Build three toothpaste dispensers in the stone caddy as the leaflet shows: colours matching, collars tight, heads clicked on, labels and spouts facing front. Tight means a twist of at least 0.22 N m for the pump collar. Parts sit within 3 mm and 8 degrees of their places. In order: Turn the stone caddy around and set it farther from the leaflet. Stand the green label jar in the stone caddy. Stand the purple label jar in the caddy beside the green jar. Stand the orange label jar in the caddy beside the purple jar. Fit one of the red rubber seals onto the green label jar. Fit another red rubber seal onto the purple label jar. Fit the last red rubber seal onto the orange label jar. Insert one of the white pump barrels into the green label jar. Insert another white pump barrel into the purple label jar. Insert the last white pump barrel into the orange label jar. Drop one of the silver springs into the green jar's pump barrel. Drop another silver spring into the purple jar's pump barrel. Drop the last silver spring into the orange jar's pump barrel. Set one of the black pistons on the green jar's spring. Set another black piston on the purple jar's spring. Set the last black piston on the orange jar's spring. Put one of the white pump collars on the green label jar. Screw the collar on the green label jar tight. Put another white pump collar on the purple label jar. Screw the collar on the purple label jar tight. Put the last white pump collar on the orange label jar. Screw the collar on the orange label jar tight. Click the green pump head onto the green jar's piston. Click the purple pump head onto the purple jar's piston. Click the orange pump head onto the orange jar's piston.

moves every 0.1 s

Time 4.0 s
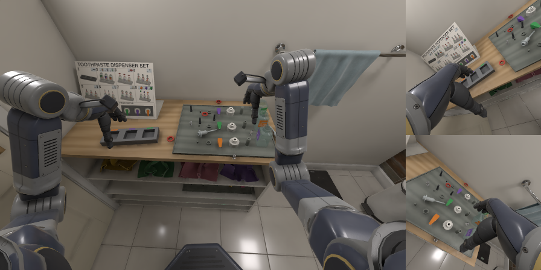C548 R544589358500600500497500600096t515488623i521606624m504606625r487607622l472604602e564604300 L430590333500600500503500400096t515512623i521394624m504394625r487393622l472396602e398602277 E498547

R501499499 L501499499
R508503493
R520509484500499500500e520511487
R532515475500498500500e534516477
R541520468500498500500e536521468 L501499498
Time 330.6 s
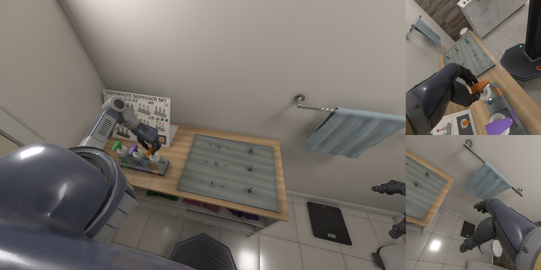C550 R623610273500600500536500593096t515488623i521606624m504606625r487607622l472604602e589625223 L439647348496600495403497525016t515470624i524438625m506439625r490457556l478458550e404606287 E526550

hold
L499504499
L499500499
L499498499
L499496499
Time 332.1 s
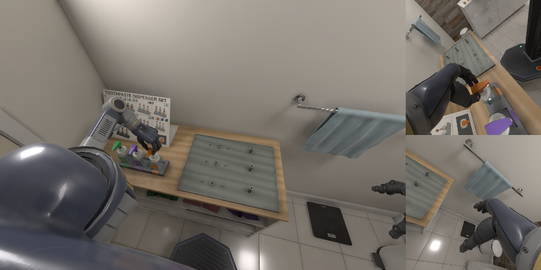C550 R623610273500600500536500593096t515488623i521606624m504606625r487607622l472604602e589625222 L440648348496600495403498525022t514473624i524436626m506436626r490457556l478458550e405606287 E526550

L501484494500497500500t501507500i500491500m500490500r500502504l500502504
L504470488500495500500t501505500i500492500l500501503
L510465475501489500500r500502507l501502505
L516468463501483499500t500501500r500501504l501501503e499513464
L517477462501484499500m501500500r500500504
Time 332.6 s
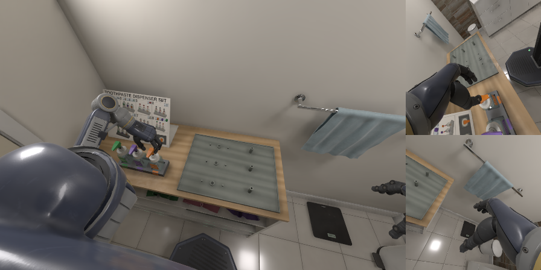C550 R623610272500600500536500593096t515488623i521606624m504606625r487607622l472604602e589625222 L444634337497600495400498508037t515479624i524427626m506426626r490459562l479461556e403609276 E526550

L514487468500489500500r500500502l500500502
L508495482r500500502
Lr500500502l500500502
Ll500500502
L499500500500500499500
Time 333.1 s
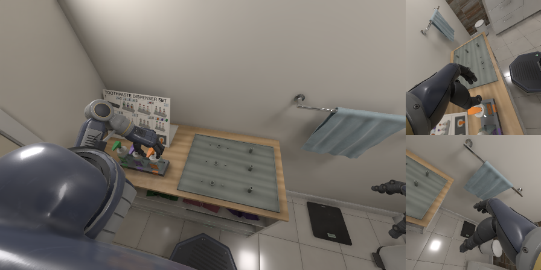C550 R623610273500600500536500593096t515488623i521606624m504606625r487607622l472604602e589625223 L448631329498600495400497499038t515480624i524427626m507427626r490459566l478461559e405613270 E526550

hold
L500499498
hold
Lr500501500
hold
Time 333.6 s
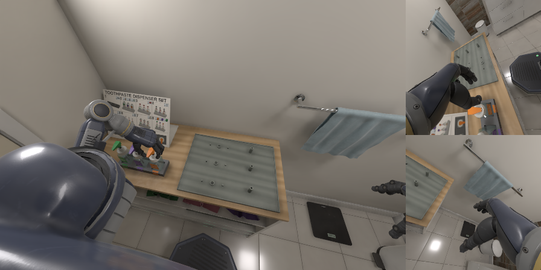C550 R623610273500600500536500593096t515488623i521606624m504606625r487607622l472604602e589625223 L448630329498600495400498498038t515480624i524427626m507427626r490459566l478461559e405613269 E526550

Ll501500500
hold
hold
hold
hold
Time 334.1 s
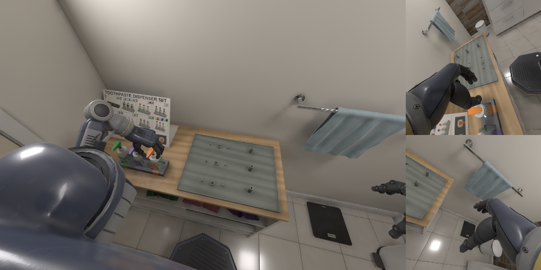C550 R623610273500600500536500593096t515488623i521606624m504606625r487607622l472604602e589625223 L448630329498600495400498498038t515480624i524427626m507427626r490460566l479461559e405613269 E526550

hold
hold
hold
hold
hold
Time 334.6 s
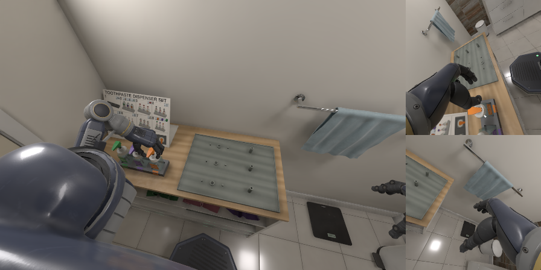C550 R623610273500600500536500593096t515488623i521606624m504606625r487607622l472604602e589625223 L448631329498600495400498498038t515480624i524427626m507427626r490460566l479461559e405613269 E526550

done
